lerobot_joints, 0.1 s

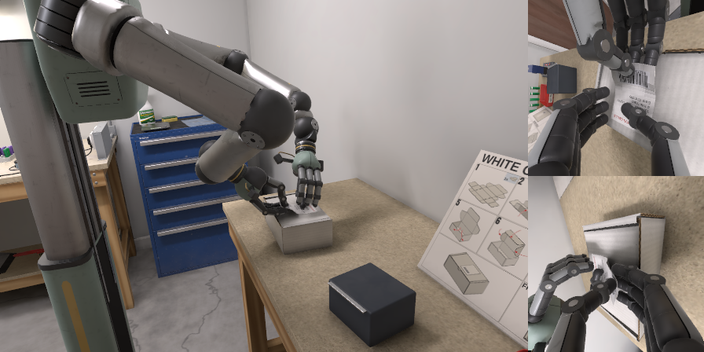R joints 62 22 -130 117 47 -87 -102, 438 -36 964, 71 3 -71, -71 -2 -71, 0, tips 0 -8 144, 23 3 146, 0 7 147, -23 5 146. L joints 73 22 -105 76 -41 25 60, 505 -39 966, -23 -63 -74, -13 77 -62, 17, tips 0 17 144, 23 -18 147, 0 -18 147, -23 -18 147. Torso joints 921. Base. Camera 252 -929 1367, 15 93 -33, 98 -19 -7
{"right_j1.pos": 61.6, "right_j2.pos": 22.3, "right_j3.pos": -129.7, "right_j4.pos": 117.0, "right_j5.pos": 47.1, "right_j6.pos": -87.5, "right_j7.pos": -101.8, "right_grip.pos": 0, "right_thumb_x.pos": 0.0, "right_thumb_y.pos": -7.9, "right_thumb_z.pos": 144.4, "right_index_x.pos": 23.0, "right_index_y.pos": 3.2, "right_index_z.pos": 145.6, "right_middle_x.pos": 0.0, "right_middle_y.pos": 6.5, "right_middle_z.pos": 147.0, "right_ring_x.pos": -23.0, "right_ring_y.pos": 5.2, "right_ring_z.pos": 145.6, "left_j1.pos": 73.1, "left_j2.pos": 22.2, "left_j3.pos": -105.3, "left_j4.pos": 75.7, "left_j5.pos": -41.0, "left_j6.pos": 25.2, "left_j7.pos": 59.7, "left_grip.pos": 13, "left_thumb_x.pos": 0.0, "left_thumb_y.pos": 16.7, "left_thumb_z.pos": 143.8, "left_index_x.pos": 23.0, "left_index_y.pos": -17.9, "left_index_z.pos": 146.8, "left_middle_x.pos": 0.0, "left_middle_y.pos": -17.8, "left_middle_z.pos": 146.6, "left_ring_x.pos": -23.0, "left_ring_y.pos": -17.6, "left_ring_z.pos": 146.6, "t1.pos": 921.2, "forward.pos": 0.0, "left.pos": 0.0, "turn_left.pos": 0.0}

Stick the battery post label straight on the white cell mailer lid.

{"right_j1.pos": 61.4, "right_j2.pos": 22.5, "right_j3.pos": -129.4, "right_j4.pos": 117.0, "right_j5.pos": 47.0, "right_j6.pos": -87.4, "right_j7.pos": -102.1, "right_grip.pos": 0, "right_thumb_x.pos": 0.0, "right_thumb_y.pos": -5.2, "right_thumb_z.pos": 143.2, "right_index_x.pos": 23.0, "right_index_y.pos": 3.4, "right_index_z.pos": 144.9, "right_middle_x.pos": 0.0, "right_middle_y.pos": 2.4, "right_middle_z.pos": 145.5, "right_ring_x.pos": -23.0, "right_ring_y.pos": 5.6, "right_ring_z.pos": 145.3, "left_j1.pos": 72.2, "left_j2.pos": 21.5, "left_j3.pos": -105.7, "left_j4.pos": 74.2, "left_j5.pos": -40.5, "left_j6.pos": 25.1, "left_j7.pos": 58.9, "left_grip.pos": 16, "left_thumb_x.pos": 0.0, "left_thumb_y.pos": 19.6, "left_thumb_z.pos": 145.4, "left_index_x.pos": 23.0, "left_index_y.pos": -18.3, "left_index_z.pos": 146.9, "left_middle_x.pos": 0.0, "left_middle_y.pos": -18.1, "left_middle_z.pos": 146.7, "left_ring_x.pos": -23.0, "left_ring_y.pos": -17.9, "left_ring_z.pos": 146.7, "t1.pos": 921.0, "forward.pos": 0.0, "left.pos": 0.0, "turn_left.pos": 0.0}
